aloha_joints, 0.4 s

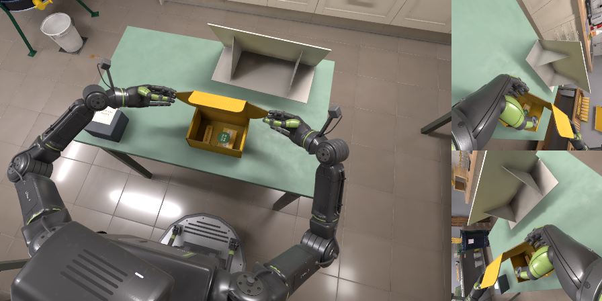R joints 34 38 -6 101 80 -77 94, 543 -195 202, 13 99 -10, 70 -16 -70, 61, tips 15 9 125, 21 85 125, 4 85 125, -13 85 121, -27 87 109. L joints 56 56 -49 99 98 -49 97, 552 148 198, 8 -99 -10, -70 -13 70, 60, tips 15 -9 124, 22 -85 125, 4 -84 125, -13 -85 121, -27 -87 109. Torso joints 354. Base. Camera 165 -174 909, 32 12 -94, 24 -97 -4
[0.974, 0.977, -0.850, 1.731, 1.716, -0.852, 1.692, 0.63, 0.015, -0.009, 0.124, 0.022, -0.085, 0.125, 0.004, -0.084, 0.125, -0.013, -0.085, 0.121, -0.027, -0.087, 0.109, 0.592, 0.671, -0.103, 1.756, 1.397, -1.337, 1.649, 0.63, 0.015, 0.009, 0.125, 0.021, 0.085, 0.125, 0.004, 0.085, 0.125, -0.013, 0.085, 0.121, -0.027, 0.087, 0.109, 0.354, 0.000, 0.000, 0.000]

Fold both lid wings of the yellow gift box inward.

[0.932, 1.045, -0.862, 1.921, 1.626, -0.788, 1.850, 0.62, 0.015, -0.009, 0.124, 0.020, -0.083, 0.125, 0.004, -0.084, 0.125, -0.013, -0.085, 0.121, -0.027, -0.087, 0.109, 0.490, 0.690, -0.075, 1.945, 1.376, -1.322, 1.764, 0.63, 0.015, 0.009, 0.125, 0.021, 0.084, 0.126, 0.004, 0.085, 0.125, -0.013, 0.085, 0.121, -0.027, 0.087, 0.109, 0.354, 0.000, 0.000, 0.000]
